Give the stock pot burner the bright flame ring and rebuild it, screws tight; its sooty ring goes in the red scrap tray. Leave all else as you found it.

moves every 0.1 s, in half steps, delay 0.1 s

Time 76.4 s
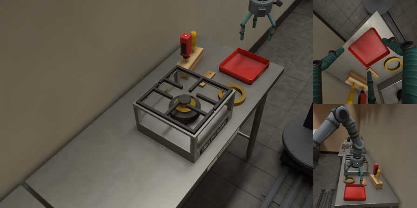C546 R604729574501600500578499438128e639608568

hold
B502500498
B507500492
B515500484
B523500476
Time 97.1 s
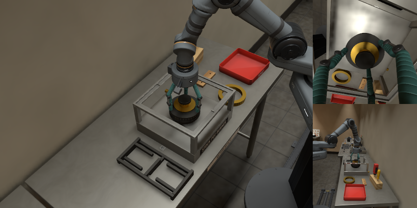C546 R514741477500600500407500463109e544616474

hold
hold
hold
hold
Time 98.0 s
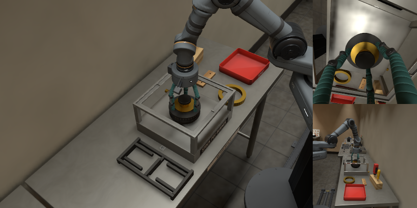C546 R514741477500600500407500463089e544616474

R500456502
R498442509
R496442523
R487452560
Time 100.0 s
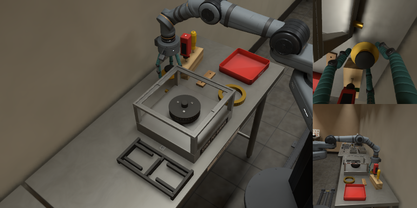C546 R501760545501600499407500463089e543658515

R495538497
R494516499
R498512498500500500513
R498504500
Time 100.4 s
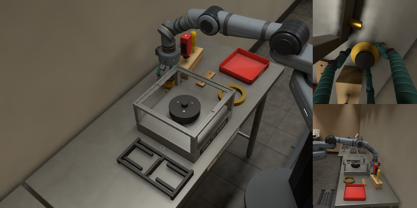C546 R500771545500600500407500463089e542668515

hold
hold
hold
hold
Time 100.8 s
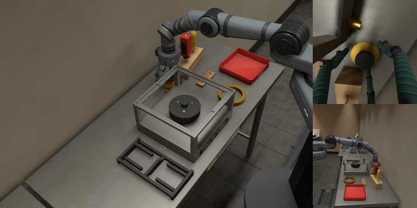C546 R500771545500600500407500463102e542670515

R500474500500502502500
R500454500
R500462500
hold
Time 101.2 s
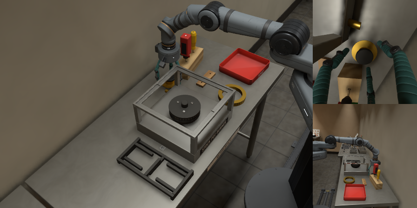C546 R500765545499600500407499464102e542663515

Re492498489
Re491502484
Re490504480
Re489506478
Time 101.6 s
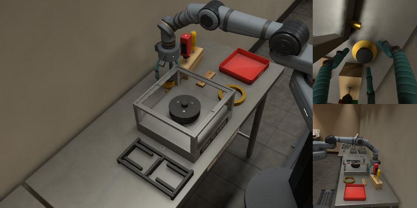C546 R500765545499600500407499464102e542662515

R500484500502500502480e489494464
R500436500504502509500
R501386496508506519500
R510362498511508524500
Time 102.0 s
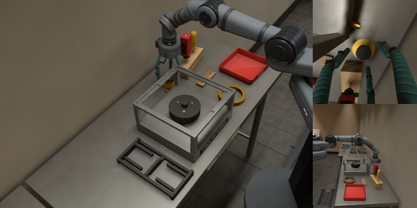C546 R499756545494600501406495465093e541657511

R523366504510510529500
R536372505511512533500
R551378500511512535500
R569388497511512536500e598406438
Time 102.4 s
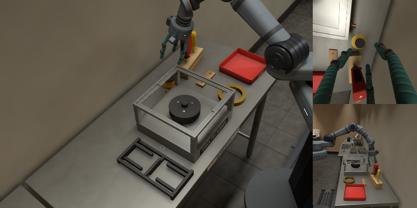C546 R505728545471595511407476471082e553626501

R586402499512514538500
R592420500511512536500
R592432500511512535500e590460450
R594436502513512532500e584466461
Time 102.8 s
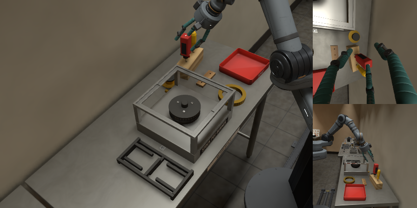C546 R523708545448582524415453477082e575610486

R599436507513512532500e582476463
R586454511510508529500e568490484
R561480519507506523500e547506513
R516522531506506519500
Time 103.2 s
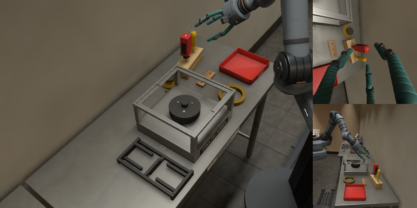C546 R542697546433566535426437478082e592605479

R478558541506506519500
R453574540506506519500
R446574537505506517500
R452558526504504511500
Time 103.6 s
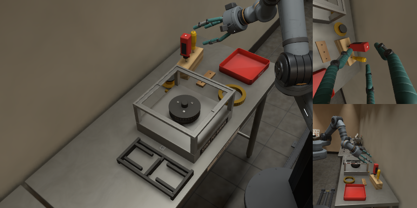C546 R537708554427555540434428479082e594616490

R469536516504502507500
R481518508503502504500
R491510504
hold
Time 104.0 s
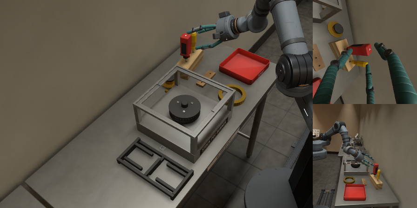C546 R531715557425550543437425478082e590627495

hold
R498500500
hold
hold
R482516504
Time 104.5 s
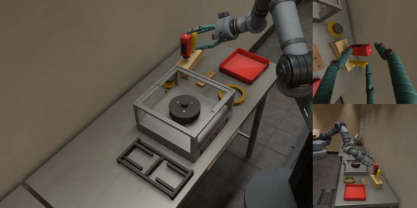C546 R531716557425550543437425478082e590628496

R465532507498502502500
R456544515
R457550519
R463548522
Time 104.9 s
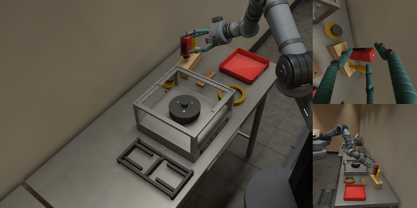C546 R524723560425550543438424479082e585633498

R469542518
R482524510
hold
hold
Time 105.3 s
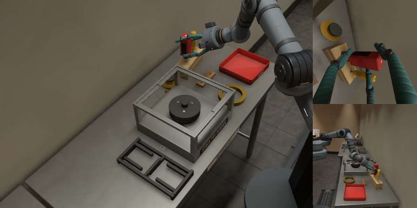C546 R518730563425550543438424479082e580642502

R502500500500500500460
R500500502500500500460
R500500502500500500460
R500500500500500500462
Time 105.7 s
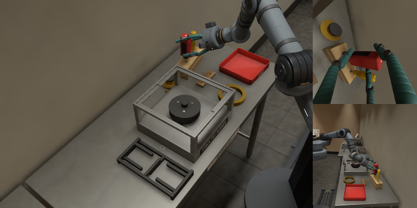C546 R518730563425550543438424479074e580642502

hold
hold
hold
hold
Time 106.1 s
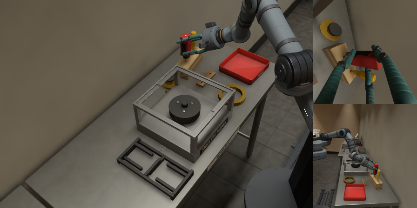C546 R519730563425550543438424479061e580642502

hold
hold
R500476500
R500448500
R498420500
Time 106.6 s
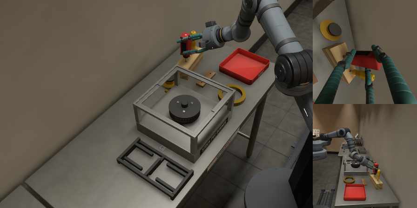C546 R519727563425550543438425479060e581641501

R502406500
R501396496502498502500
R500390490502494502500
R500384469500484500500
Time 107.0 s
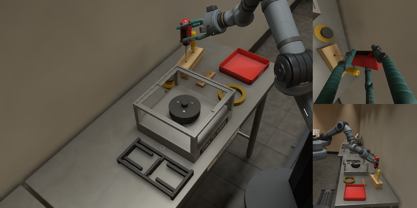C546 R519707562425550543438425478060e582626495

R503386444500472500500
R505406411502462502500
R506432385500454502500
R506460368500448502500
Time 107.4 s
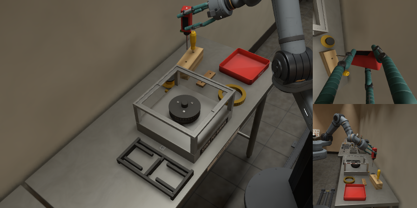C546 R519686548417550526444425465060e586610486

R505482362500446500500
R506492358500446500500
R506494358498448500500
R508496358498452500500
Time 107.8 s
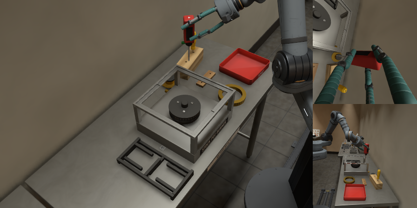C546 R521682518414550494460425447060e590605480

R507502360500456502500
R507516362498466502500
R507532372498478500500
R505552403
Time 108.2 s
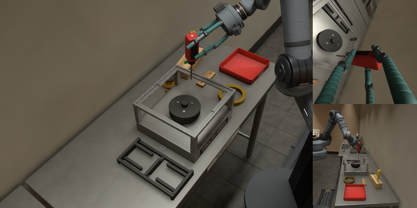C546 R522684489418549471476425439060e590603473

R504564440
R503554473
R501536494
R502518500
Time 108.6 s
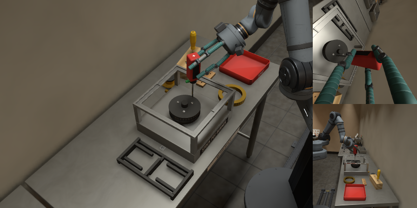C546 R522695478419549469478424438060e589606473

R502510500500498500500
hold
hold
hold
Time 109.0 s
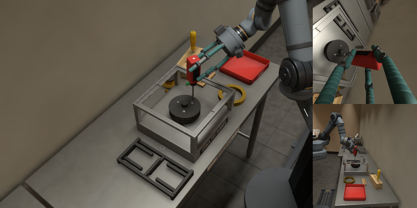C546 R523698478419549468479424438060e588608476

hold
hold
R497502496
R495506495
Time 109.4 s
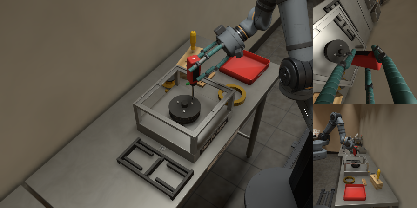C546 R523698478419549468478424438060e588608476

R497510495
R500514498
R500516500
R500514500
